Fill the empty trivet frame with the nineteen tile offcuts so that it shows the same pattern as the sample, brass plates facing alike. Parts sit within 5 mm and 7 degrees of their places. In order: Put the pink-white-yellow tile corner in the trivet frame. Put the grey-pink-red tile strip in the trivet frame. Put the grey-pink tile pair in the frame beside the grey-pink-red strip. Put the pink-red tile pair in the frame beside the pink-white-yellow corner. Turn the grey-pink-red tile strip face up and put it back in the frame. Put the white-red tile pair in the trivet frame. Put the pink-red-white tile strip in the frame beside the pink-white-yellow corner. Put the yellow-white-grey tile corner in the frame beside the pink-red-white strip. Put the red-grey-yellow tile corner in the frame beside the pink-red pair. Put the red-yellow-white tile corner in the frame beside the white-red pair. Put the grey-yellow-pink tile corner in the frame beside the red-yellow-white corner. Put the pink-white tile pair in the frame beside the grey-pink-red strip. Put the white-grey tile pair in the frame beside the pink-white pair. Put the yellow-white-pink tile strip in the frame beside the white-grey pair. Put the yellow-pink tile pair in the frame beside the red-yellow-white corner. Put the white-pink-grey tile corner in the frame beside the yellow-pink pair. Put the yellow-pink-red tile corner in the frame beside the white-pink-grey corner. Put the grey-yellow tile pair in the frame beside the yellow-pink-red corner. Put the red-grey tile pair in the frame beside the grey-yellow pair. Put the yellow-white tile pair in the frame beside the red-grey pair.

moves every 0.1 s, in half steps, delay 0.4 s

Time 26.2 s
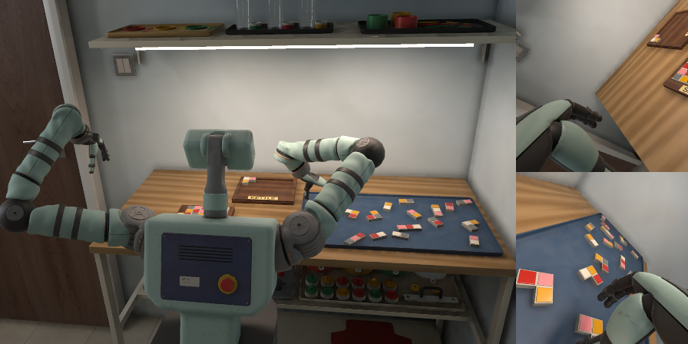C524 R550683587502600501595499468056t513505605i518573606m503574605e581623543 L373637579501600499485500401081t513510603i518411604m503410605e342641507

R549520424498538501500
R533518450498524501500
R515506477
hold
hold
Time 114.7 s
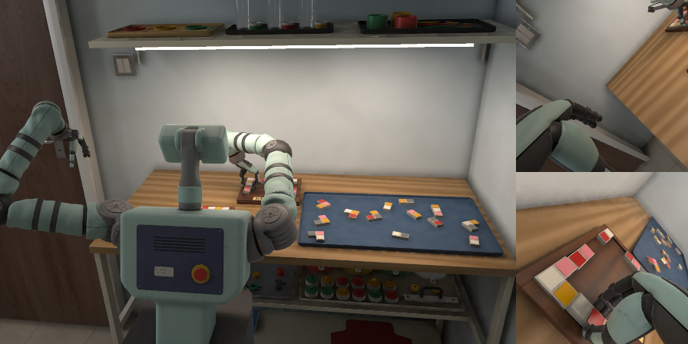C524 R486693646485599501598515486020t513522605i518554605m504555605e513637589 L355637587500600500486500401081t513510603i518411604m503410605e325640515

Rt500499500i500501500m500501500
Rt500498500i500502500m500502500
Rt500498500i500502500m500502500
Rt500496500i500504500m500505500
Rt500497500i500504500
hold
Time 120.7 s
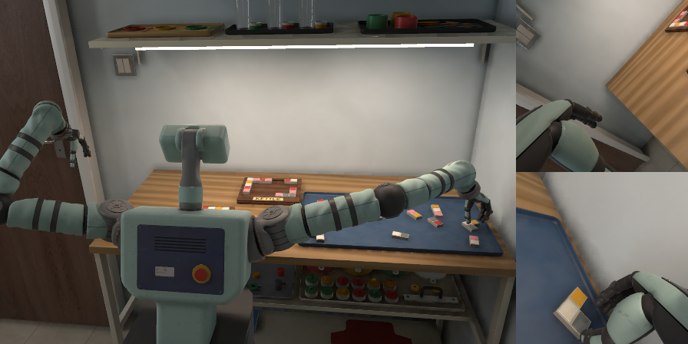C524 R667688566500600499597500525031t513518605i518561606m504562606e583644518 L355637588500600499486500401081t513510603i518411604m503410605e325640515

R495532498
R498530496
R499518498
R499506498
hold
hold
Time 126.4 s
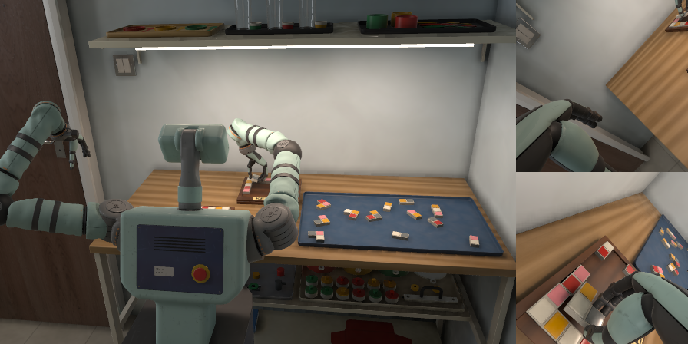C524 R493686650475597504596525488020t512523604i518555605m504556605e521637588 L355637588500600499486500401081t513510603i518411604m503410605e325640515

R502500495503502496500
R503506492508506489500
R503514492510506488500
R501522493506504495500
R501520497
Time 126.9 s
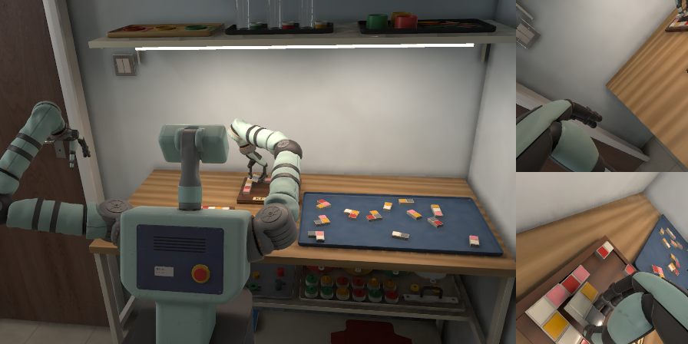C524 R493686650476597505596524488020t513523604i518555605m504556605e521637588 L355637588500600499486500401081t513510603i518411604m503410605e325640515

R500508500
R501498502
R500496504
hold
hold
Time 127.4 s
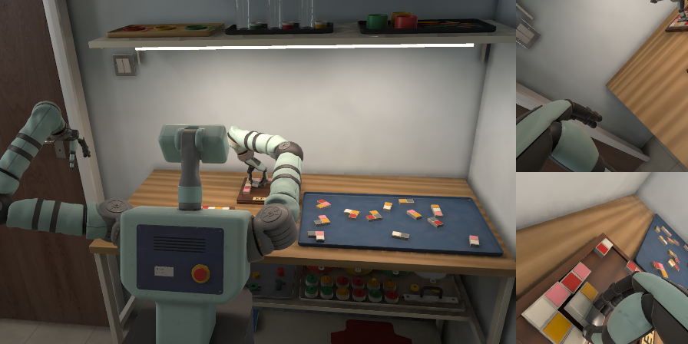C524 R493691650482598510597520485020t513523604i518555605m504556605e522639589 L355637588500600499486500401081t513510603i518411604m503410605e325640515

hold
Rt500505499i500496499m500499500
R501494497t500501500i500500501m500499500
R501492497t500499500i500501500m500501500
R501490497t500498500i500502500m500502500
R503482496t500498500m500503500
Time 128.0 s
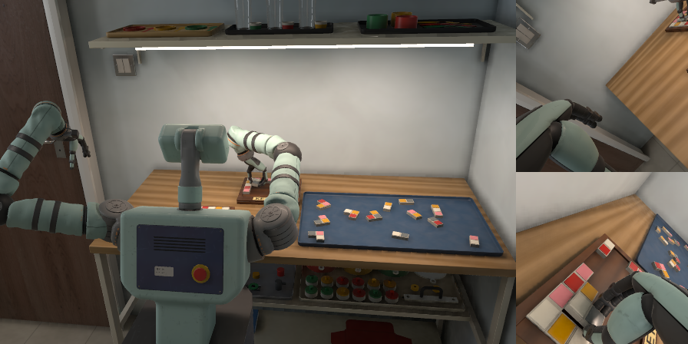C524 R493691651482598510597520485020t513523604i518555605m504556605e521639589 L355637588500600499486500401081t513510603i518411604m503410605e325640515

R506474495500502500500t500497500i500503500m500503500e496496500
R521472485499516498500t500492500i500508500m500508500e505494497
R542474472499532498500t500487500i500514500m500513500
R566478458498550496500t500487500i500513500m500513500
R585482447496566497500
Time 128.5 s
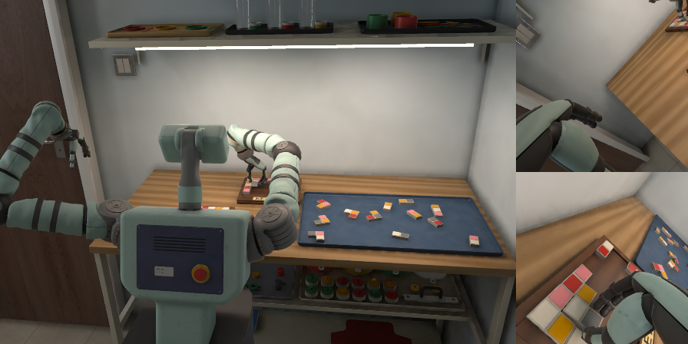C524 R493688651482598510597520485025t513521604i518558606m504558605e521638588 L355637588500600499486500401081t513510603i518411604m503410605e325640515

R591486441495572498500e556478477
R590490439494572496500e551480472
R590492439494572496500e553484471
R591494441493572499500e556488468
R592496443493572499500e559494462
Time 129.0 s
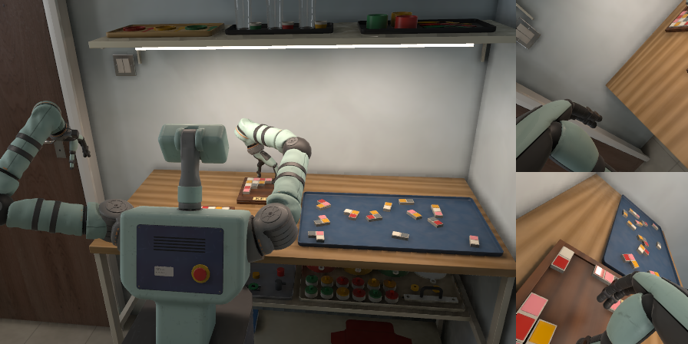C524 R509683641489598515582517445054t512506604i518572606m504573605e533632583 L355637588501600499486500401081t513510603i518411604m503410605e325640515

R594496442493572499500e561500461
R593496440494572501500e563504455
R591498441494570501500e559506453
R590500444494570501500
R590500444495570503500
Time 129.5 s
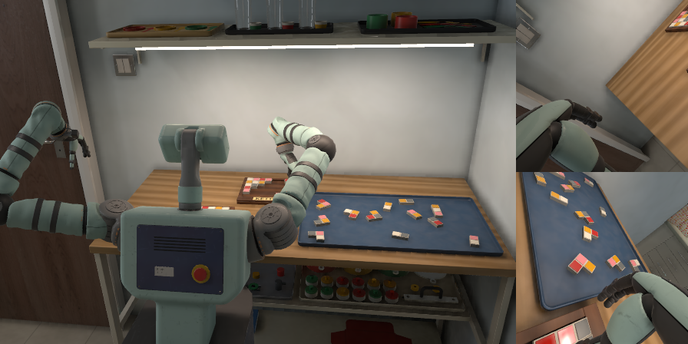C524 R534682625500599513528512405055t512505604i518573606m504573605e551629572 L355637588501600499486500401081t513510603i518411604m503410605e325640515

R590502444496570504500
R592502443495570503500
R590504442496570504500
R590506442497570504500
R590508444497570504500
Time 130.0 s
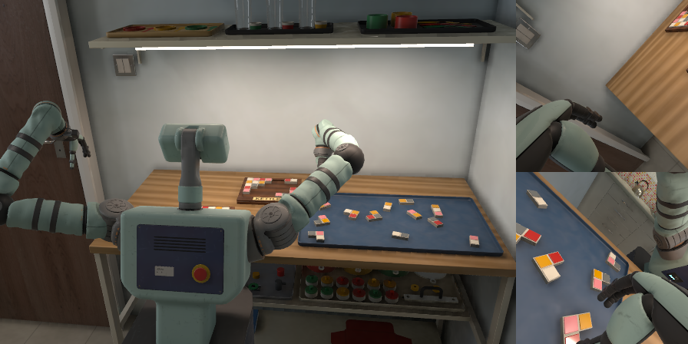C524 R559682609504600506460507408055t512505604i518573606m504573605e569633555 L355637588501600499486500401081t513510603i518411604m503410605e325640515

R587512446498568505500
R572518455500554504500
R551520468501538502500
R525510483500522500500
hold
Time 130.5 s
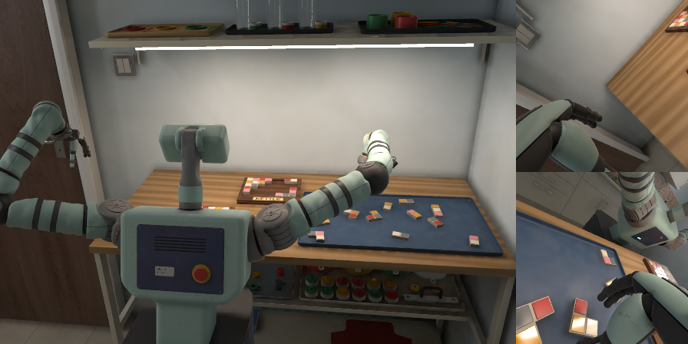C524 R584684593501600500411502454055t512505604i518573606m504573605e579640536 L355637587500600500486500401081t513510603i518411604m503410605e325640515

hold
hold
hold
hold
hold
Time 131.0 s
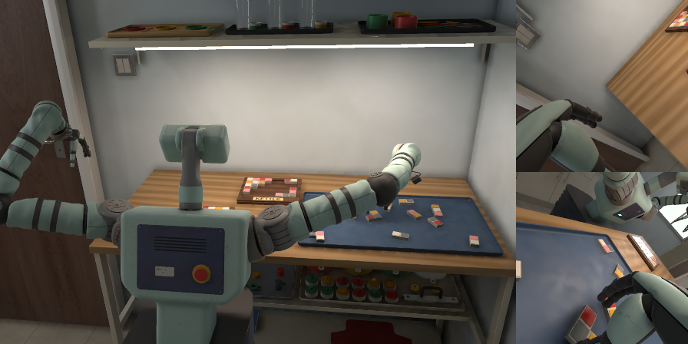C524 R594688587500600500402500478055t512505604i518573606m504573605e581642532 L355637588500600499486500401081t513510603i518411604m503410605e325640515

R496498497
hold
hold
hold
R497516499
R496532500
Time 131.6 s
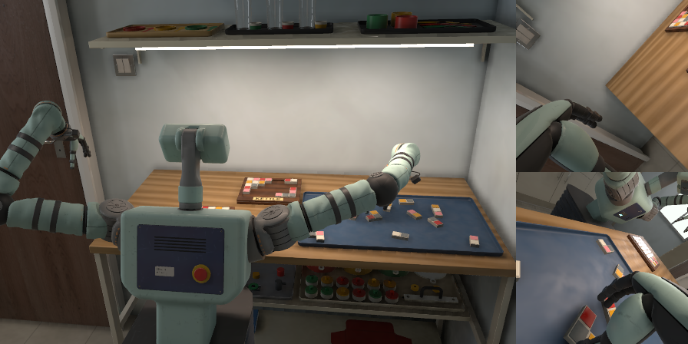C524 R593688587500600500402500478055t512505604i518573606m504573605e581642532 L355637587500600499486500401081t513510603i518411604m503410605e325640515

R497528499500498500500
R499518498
R499508498
hold
hold
Rt500504500i500499500m500497500
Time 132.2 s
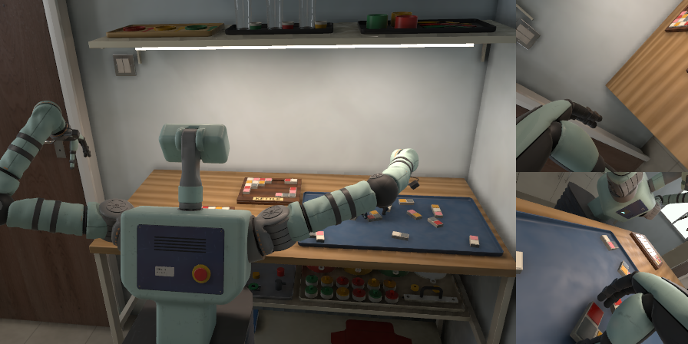C524 R593694587500600500403500477055t512505604i518573606m504573605e581644532 L355637588500600499486500401081t513510603i518411604m503410605e325640515

Rt500506500i500496500m500495500
Rt500506500m500495500
Rt500505500i500496500m500495500
Rt500499500i500496500m499500500
Rt500501500i500500499m500499500
Rt500506500i500498500m500498500
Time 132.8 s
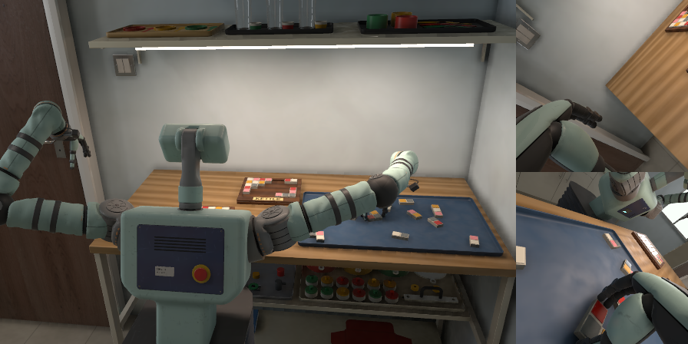C524 R593695587500600500403500477049t513509604i518571606m504570605e581644532 L355637587500600499486500401081t513510603i518411604m503410605e325640515

Rt501511499i500496499m500497499
Ri500495500m500497499
R499488498t501510499i500494500m500495499
R496478500
R481468512500502500500t500509499i500493499
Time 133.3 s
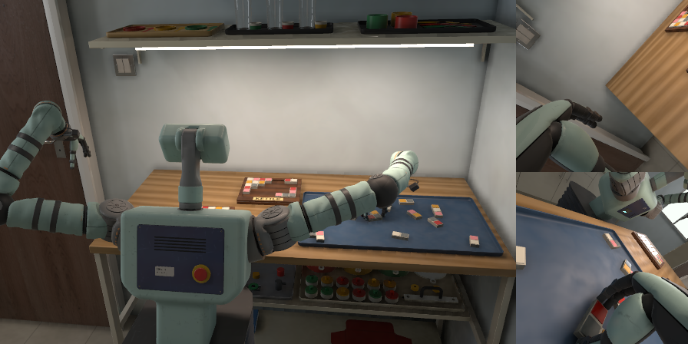C524 R593695587500600500403500477046t513510604i518569605m503569606e581644532 L355637587500600499486500401081t513510603i518411604m503410605e325640515

R463460525499506503500
R438462546500508504500
R416468564498510505500
R403474570498510505500
R401480571499510507500e479494548
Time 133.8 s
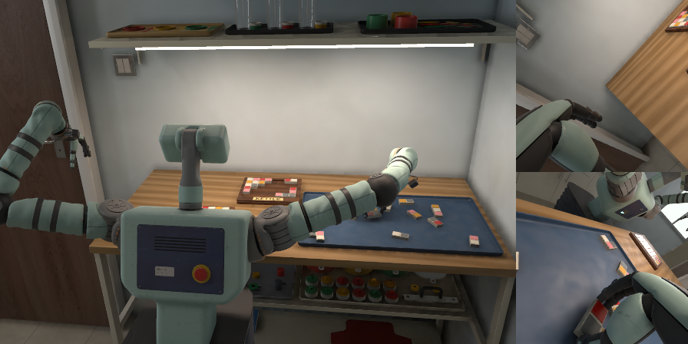C524 R590690589500600500402500479045t513511604i518568605m503568605e581642533 L355637587500600500486500401081t513510603i518411604m503410605e325640515

R402484573502512508500
R402488573501512506500
R402492573499512507500
R402494573502514508500
R402496573502512508500
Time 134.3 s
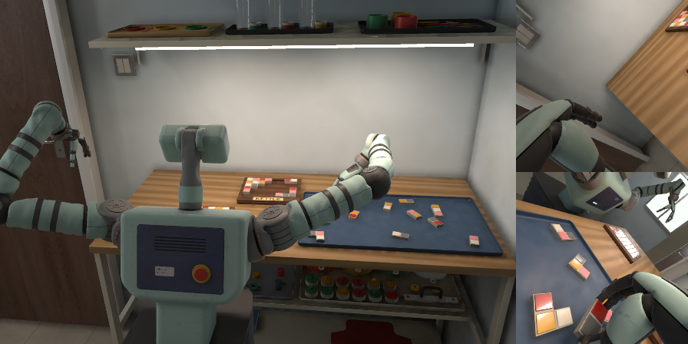C524 R567684608494600499401494488045t513511604i518568605m503568605e577641545 L355637588500600499486500401081t513510603i518411604m503410605e325640515

R402498573501512506500
R402500573501512506500
R402502573504512507500
R402508573504512507500
R406512571503512505500
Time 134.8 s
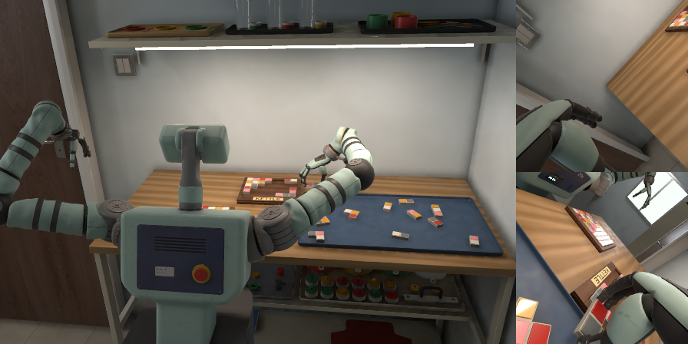C524 R540682629488599499401488499045t513511604i518568605m503568605e567643562 L355637587500600500486500401081t513510603i518411604m503410605e325640515

R425516555503510505500
R447518537502508504500
R474512520
R493504504503502501500
hold
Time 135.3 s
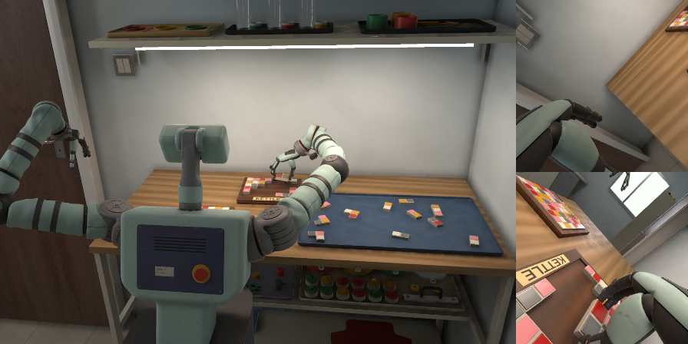C524 R514685650483599501402483509045t513511604i518568605m503568605e551648579 L355637588500600499486500401081t513510603i518411604m503410605e325640515

hold
hold
hold
R503498496
hold
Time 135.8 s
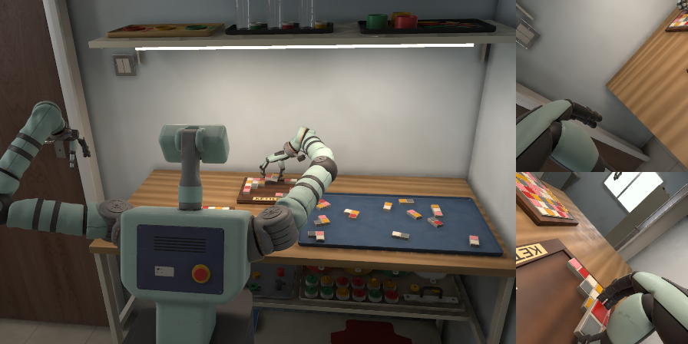C524 R508687654482598502402482512045t513511604i518568605m503568605e548650581 L355637587500600500486500401081t513510603i518411604m503410605e325640515

R503496496
hold
hold
R499502494502498499500
R498508492506498499500
R499516494
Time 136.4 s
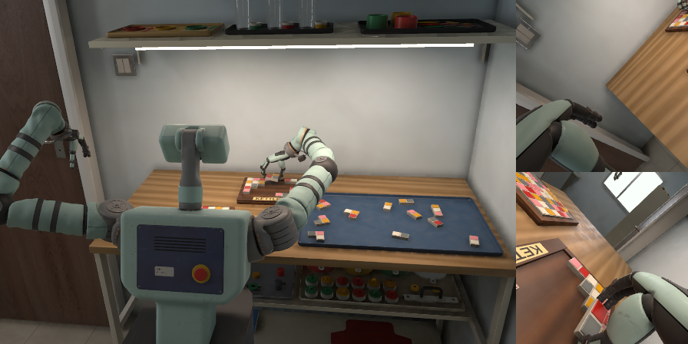C524 R509687654482598502402482512045t513511604i518568605m503568605e548650581 L355637588500600499486500401081t513510603i518411604m503410605e325640515

R502520495e498508505
R501514497
R500504500
R500498500
R500496500
hold
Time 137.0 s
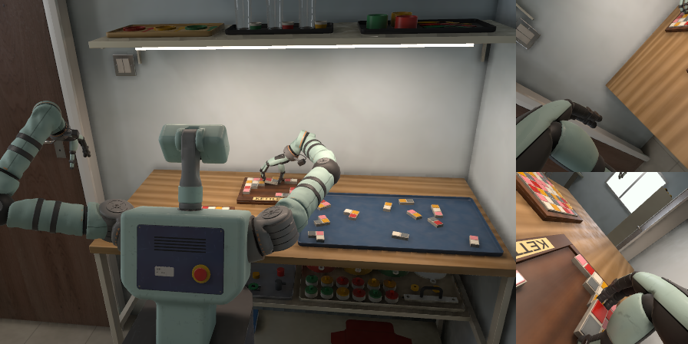C524 R509692654482598505402482511045t513511604i518568605m503568605e550651580 L355637588500600499486500401081t513510603i518411604m503410605e325640515

hold
Rt500508499i500496500m500497499
Rt500503500i500499500m500499500
Rt500499500i500501500m500501500
Rt500499500i500501500m500501500
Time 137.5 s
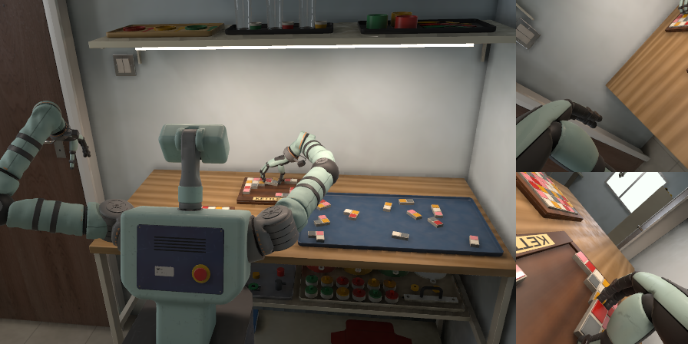C524 R508692655482598505402482511045t513511604i518568605m503568605e549651581 L355637588500600499486500401081t513510603i518411604m503410605e325640515

Rt500498500i500502500m500502500
Rt500498500i500503500m500503500
Rt500496500i500504500m500504500
hold
hold
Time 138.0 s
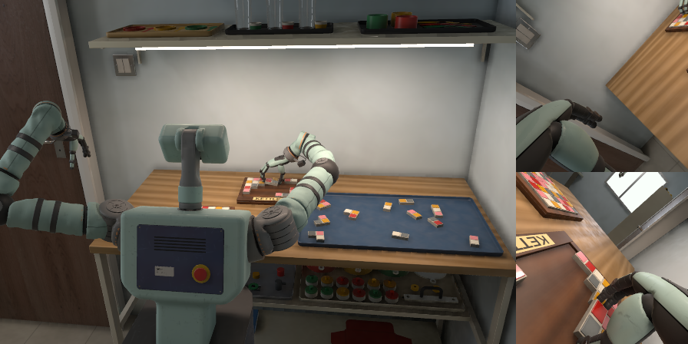C524 R508692655482598505402482511049t513509604i518570605m503570605e549651581 L355637588500600499486500401081t513510603i518411604m503410605e325640515

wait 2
R496496497
R494496496
R492496497
R495496498
R498494496
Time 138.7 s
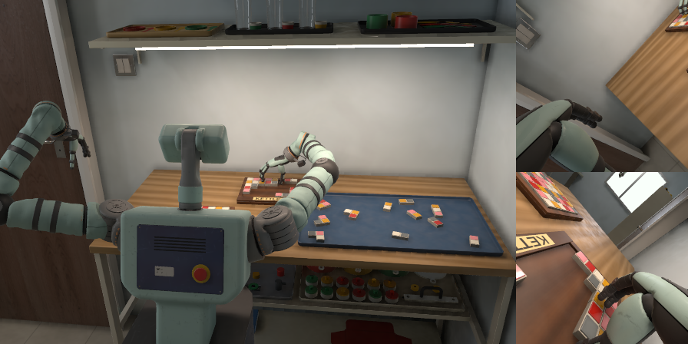C524 R508692655482598505402482511056t513505604i518574605m503574605e549651581 L355637588500600499486500401081t513510603i518411604m503410605e325640515

R501488497
R503480496
R503474492500498500500
R515472477499492498500
R531472455499482498500
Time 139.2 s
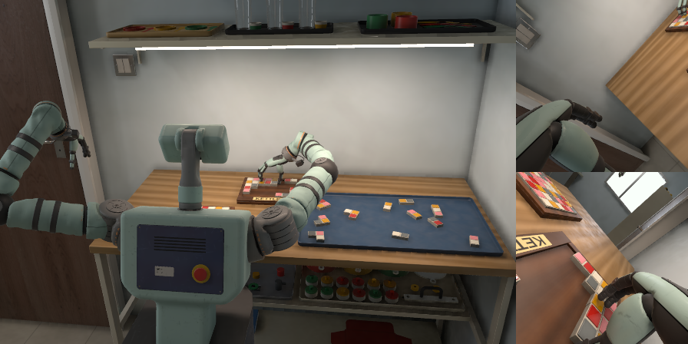C524 R507691655482598505402482511056t513505604i518574605m503574605e549651581 L355637588500600499486500401081t513510603i518411604m503410605e325640515

R552474429500472496500
R571478409499464494500
R579484403499460494500
R582488404499456494500
R585492406499456494500
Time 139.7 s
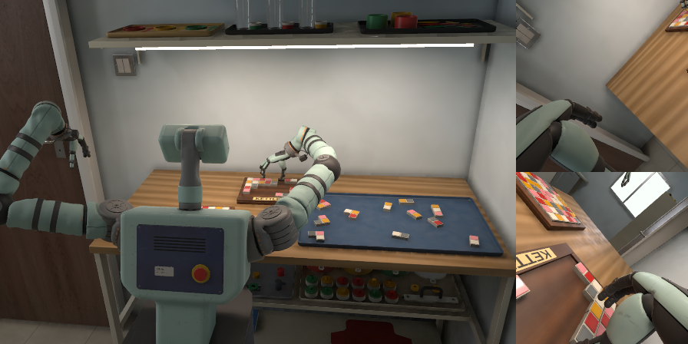C524 R512685648483599503401483501056t513505604i518574605m503574605e555646576 L355637588501600499486499401081t513510603i518411604m503410605e325640515

R587494410499456494500
R591498414498454492500
R595498417500452491500
R598502422501452493500
R602504427501452493500e512476465
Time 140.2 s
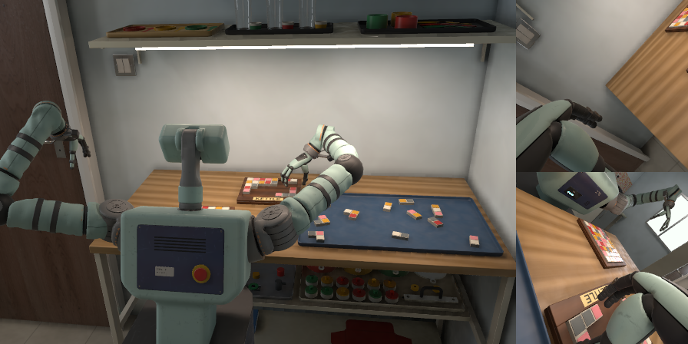C524 R534682622489599499408490463056t513505604i518574605m503574605e568641561 L355637588500600499486500401081t513510603i518411604m503410605e325640515

R605508432503452492500e508474467
R601514439504454494500
R584522454502462495500
R561524470502472495500
R532514484501484497500
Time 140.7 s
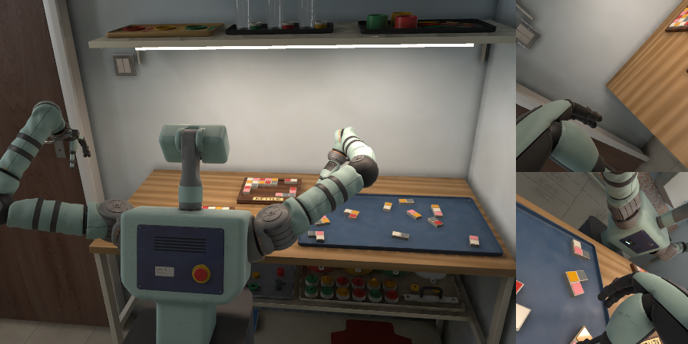C524 R561683601497600498432496427056t513505604i518574605m503574605e573635548 L355637587500600499486500401081t513510603i518411604m503410605e325640515

hold
hold
hold
hold
R499516498501500497500
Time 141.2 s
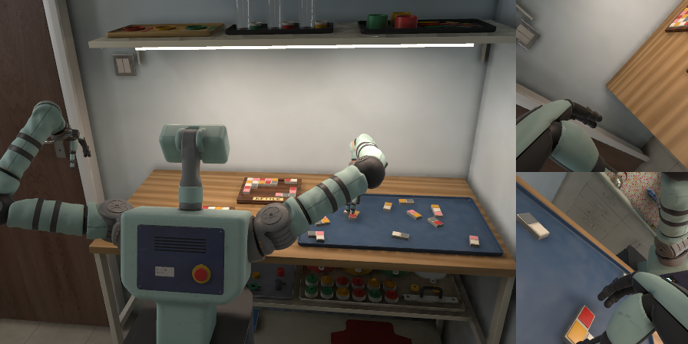C524 R578688592499600500454500411056t513505604i518574605m503574605e575634544 L355637588500600499486500401081t513510603i518411604m503410605e325640515

R499534498
R499530498500502500500
R499518498
R499508498
hold
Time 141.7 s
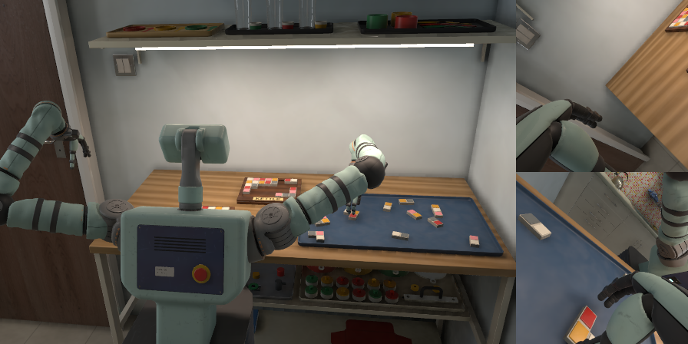C524 R577691592501600500454500411056t513505604i518574605m503574605e575636544 L355637587500600500486500401081t513510603i518411604m503410605e325640515

hold
hold
hold
Rt500506500i500494500m500495500
hold
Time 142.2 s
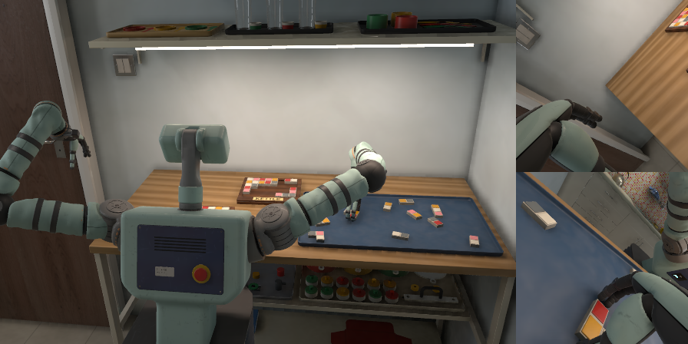C524 R577695592501600500453500412056t513505604i518574605m503574605e576638544 L355637588500600499486500401081t513510603i518411604m503410605e325640515

Rt500506500i500494500m500495500
Rt500505500i500495500m500495500
Rt500502500i500498500m500499500
Rt500507500i500496500m500499500
Rt500511499i500495500m500498499
hold
R499492498i499493499m500496499
R499484498t501510499
R495474503500490500500
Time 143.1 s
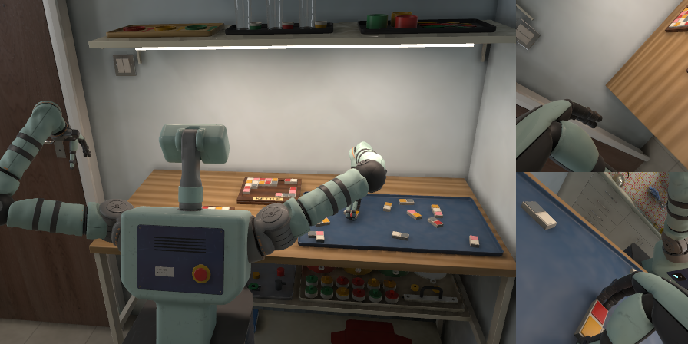C524 R577695592501600500453500412046t513510605i518568605m503569605e576638544 L355637588500600499486500401081t513510603i518411604m503410605e325640515

R486466512500476500500
R472464525500458500500
R461468537498438501500
R455474545497428499500
R453480546499426498500
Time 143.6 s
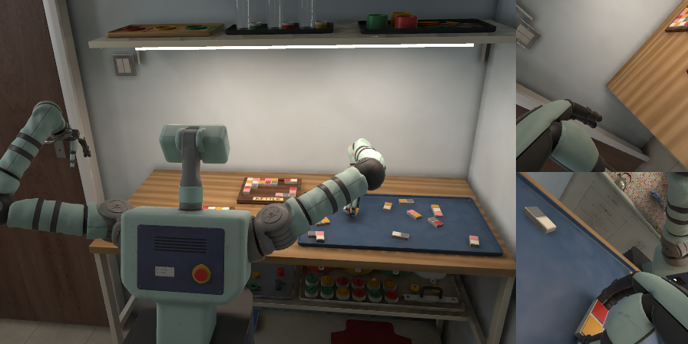C524 R576691594500600500461500408045t513510604i517568605m503568605e574635546 L355637587500600500486500401081t513510603i518411604m503410605e325640515

R453484544500424500500
R455486545498424501500
R455488545497426499500
R455490545499426498500
R454492543500426500500
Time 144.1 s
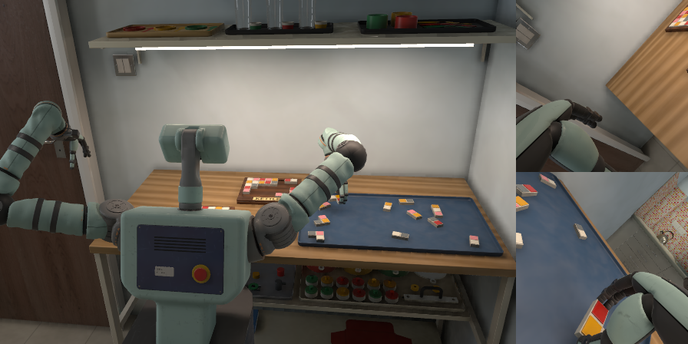C524 R564685606501600499527498404045t513510604i517568605m503568605e562626558 L355637588500600499486499401081t513510603i518411604m503410605e325640515

R454492543500426500500
R455492545502426499500
R455494545502426499500
R457496544499426498500
R456496542500426500500
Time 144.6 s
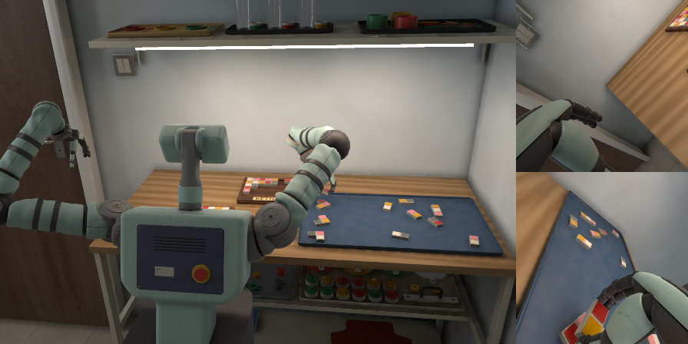C524 R552683619503600498584496446045t513510604i517568605m503568605e552621565 L355637588500600499486500401081t513510603i518411604m503410605e325640515

R456498542502426499500
R457498544502426499500
R457498544503426501500
R457500544503426501500
R459502543503426501500
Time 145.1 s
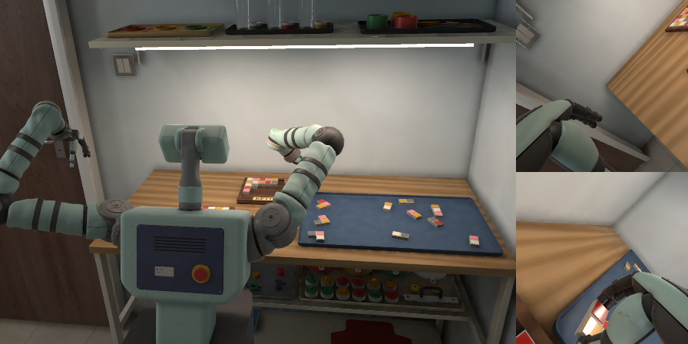C524 R539682633506600500599494515045t513510604i517568605m503568605e550620566 L355637588500600499486500401081t513510603i518411604m503410605e325640515

R459504543503426501500
R460504545503424501500
R460508545503424501500
R466512539504434503500
R475516530504450503500
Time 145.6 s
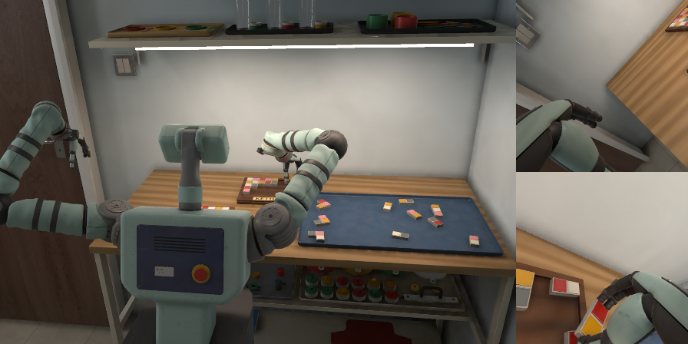C524 R526683646505600505563493577045t513510604i517568605m503568605e553624566 L355637588500600499486500401081t513510603i518411604m503410605e325640515

R485514519504468503500
R496506506502486504500
hold
hold
hold
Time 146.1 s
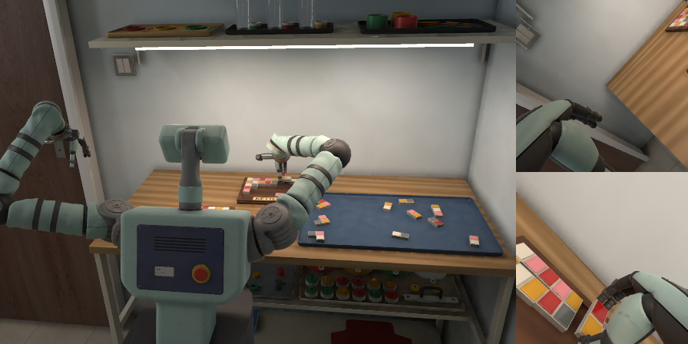C524 R517687656502600509514491599045t513510604i517568605m503568605e556631569 L355637588500600499486500401081t513510603i518411604m503410605e325640515

R501502497500502500500t499510499i501493500
R498508496
R500516496
R501522497
R502514499
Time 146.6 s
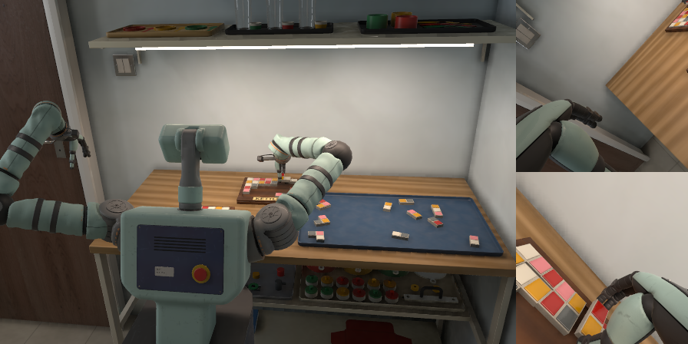C524 R517688656501600509513491599045t513510604i518568605m503568605e556632569 L355637588500600499486500401081t513510603i518411604m503410605e325640515

R502502499
R500498500
Rt502510499
hold
hold
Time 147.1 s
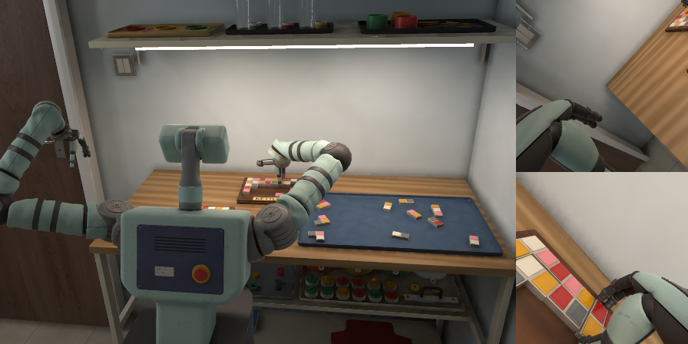C524 R517693656501600509513491599045t512510604i519567606m503568605e556634570 L355637588500600499486500401081t513510603i518411604m503410605e325640515

Rt500505500i500497500m500498500
Rt499500500i500499500m500501500
R501496497t499499500i500501500
Rt499499500i500502500m500502500
Rt500498500i500503500m500502500
Rt500497500i500503500m500503500
